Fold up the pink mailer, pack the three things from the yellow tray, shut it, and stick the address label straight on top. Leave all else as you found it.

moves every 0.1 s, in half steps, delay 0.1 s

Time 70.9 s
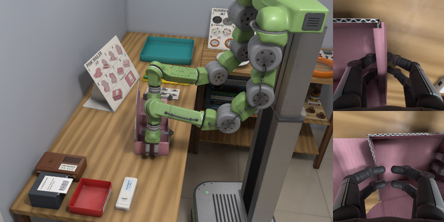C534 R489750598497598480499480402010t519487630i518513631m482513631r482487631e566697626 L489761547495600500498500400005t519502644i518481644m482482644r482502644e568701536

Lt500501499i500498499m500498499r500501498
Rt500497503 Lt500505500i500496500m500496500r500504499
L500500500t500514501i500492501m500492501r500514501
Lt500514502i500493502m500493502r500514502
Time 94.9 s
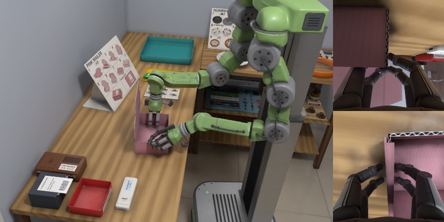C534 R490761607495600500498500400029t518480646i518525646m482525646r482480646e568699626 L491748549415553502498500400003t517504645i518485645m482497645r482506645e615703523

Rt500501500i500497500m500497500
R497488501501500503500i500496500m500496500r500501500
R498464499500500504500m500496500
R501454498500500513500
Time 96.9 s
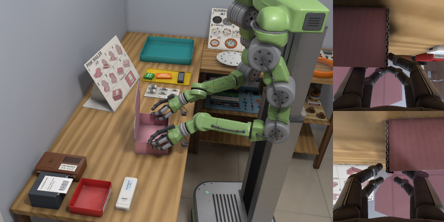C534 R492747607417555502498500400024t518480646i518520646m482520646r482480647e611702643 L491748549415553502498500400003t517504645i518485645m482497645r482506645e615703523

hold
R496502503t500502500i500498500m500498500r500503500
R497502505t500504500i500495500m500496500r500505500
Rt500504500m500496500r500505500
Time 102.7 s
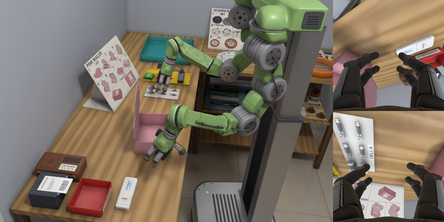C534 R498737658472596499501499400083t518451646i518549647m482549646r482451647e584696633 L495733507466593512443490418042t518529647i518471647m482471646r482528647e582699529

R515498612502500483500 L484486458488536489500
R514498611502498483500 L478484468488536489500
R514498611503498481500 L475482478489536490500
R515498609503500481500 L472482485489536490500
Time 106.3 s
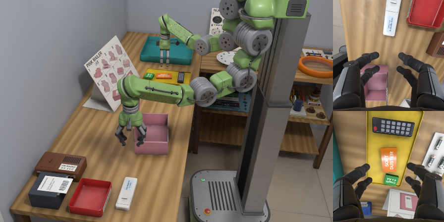C534 R503736735500600500502500400083t518451646i518549647m482549646r482451647e559685682 L470721519500600500400500502042t518529647i518471647m482471646r482528647e541676543

hold
hold
hold
hold
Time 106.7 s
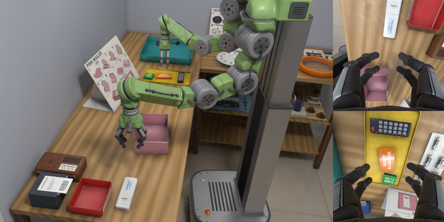C534 R503736734500600500502500400083t518451646i518549647m482549646r482451647e559685682 L470721518500600500400500502042t518529647i518471647m482471646r482528647e541676542

hold
hold
hold
R502544501t500503500i500496500m500495500r500504500e499526502
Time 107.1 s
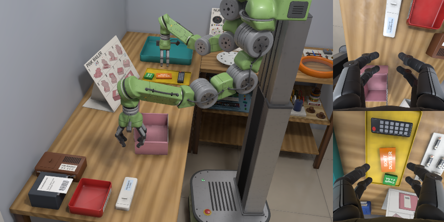C534 R503736734500600500502500400083t518451646i518549647m482549646r482451647e559685682 L470721519500600500400500502042t518529647i518471647m482471646r482528647e541676543

R502588505t500504500i500495500m500494500r500505500
R504606505r500505500
R502586505t500503500i500495500m500494500r500505500
R503572499i500495500m500495500r500505500
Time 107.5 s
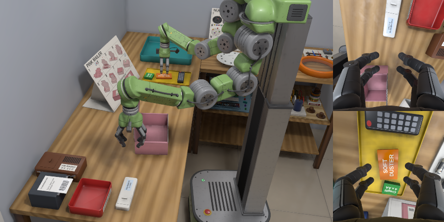C534 R503752735500600500502500400075t518454646i518545647m482544646r482455647e559691682 L470721519500600500400500502042t518529647i518471647m482471646r482528647e541677542

R501550498t500503500i500495500m500495500r500505500
R502526496t500505500i500495500m500495500r500505500
R503508499t500505500i500495500m500495500r500505500
Rt500505500i500495500m500495500r500505500
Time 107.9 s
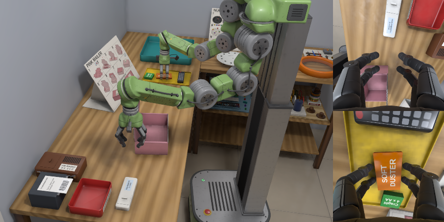C534 R503761735500600500502500400064t518459646i518539647m482538646r482461647e559694682 L470721519500600500400500502042t518529647i518471647m482471646r482528647e541677542

Rt500505500i500495500m500495500r500505500
Rt500505500i500495500m500500501r500501500
Rt500500501i500495500m500501500r500499500
Rt500502499i500495499m500494499r500505499
Rt500507499i500489498m500487498r500513498
Rt500513497i500483496m500482496r500519496
Rm500483497r500519497
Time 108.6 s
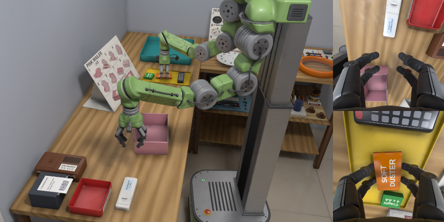C534 R503761735500600500502500400055t518463646i518535646m482535646r482464646e559694682 L470721519500600500400500502042t518529647i518471647m482471646r482528647e541677542

hold
Rt500511498i500484497m500483497
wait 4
R502498501
hold
hold
hold
R503456499
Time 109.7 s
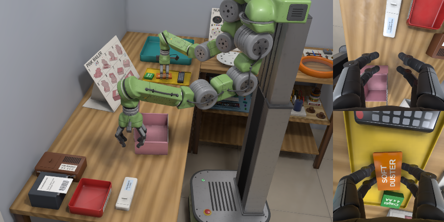C534 R503761735500600500502500400054t518465646i518535646m482535646r482465646e559694682 L470721519500600500400500502042t518529647i518471647m482471646r482528647e541677542

R504414497
R501392489
R502398471
R498420440
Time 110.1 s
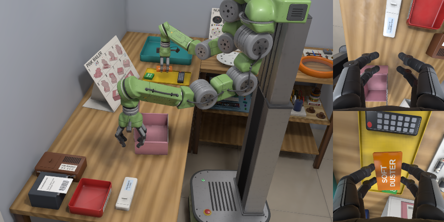C534 R503745734499600501502501400054t518465646i518535646m482535646r482465646e560691681 L470721519500600500400500502042t518529647i518471647m482471646r482528647e541677542

R495446411
R494474391
R495490384
R496500383
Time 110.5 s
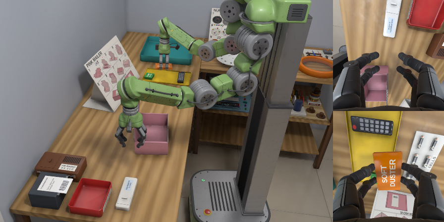C534 R502736716499600501502501400054t518465646i518535646m482535646r482465646e563689673 L470721519500600500400500502042t518529647i518471647m482471646r482528647e541677542

R495500382
R495500382
R495500382
R496500383
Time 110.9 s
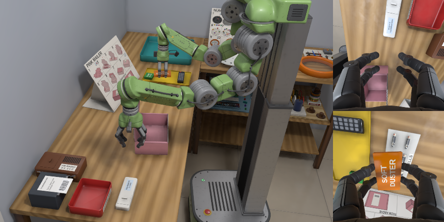C534 R500736692500600501502501400054t518465646i518535646m482535646r482465646e569692664 L470721519500600500400500502042t518529647i518471647m482471646r482528647e541677542

R495500384498502499500
R495502384
R495500384
R495500384
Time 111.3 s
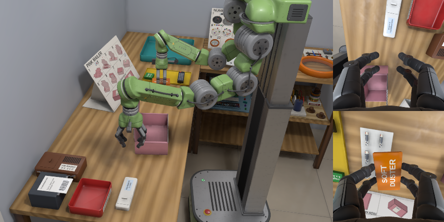C534 R498736669500600501501501400054t518465646i518535646m482535646r482465646e572693659 L470721518500600500400500502042t518529647i518471647m482471646r482528647e541677542

R495500382e493500483
R494500384
R493498385
R491500384
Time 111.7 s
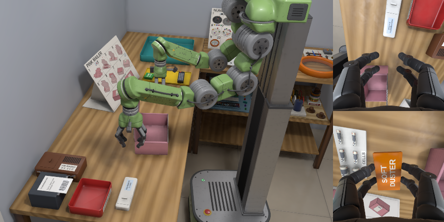C534 R497736648500600501501501400054t518465646i518535646m482535646r482465646e571694655 L470721518500600500400500502042t518529647i518471647m482471646r482528647e541677542

R489500383
R487500383497502501500
R486500384
R484498385
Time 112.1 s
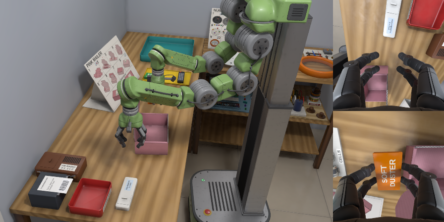C534 R494736621500600501500501400054t518465646i518535646m482535646r482465646e564694649 L470721518500600500400500502042t518529647i518471647m482471646r482528647e541677542

R483498387
R483498387
R484502390
R485518404
